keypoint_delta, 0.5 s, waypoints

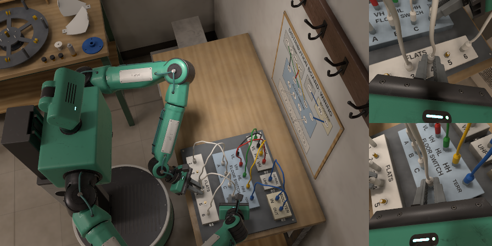R 66 1496 501, 3 65 76, 100 0 -4, 13. L -66 1492 538, 73 65 -22, -29 0 -96, 13. Base. Camera 1542, -7 87 49, 100 9 0

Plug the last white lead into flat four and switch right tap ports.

R500498501512502498485503499 L501498499503500513495501488 B500500500
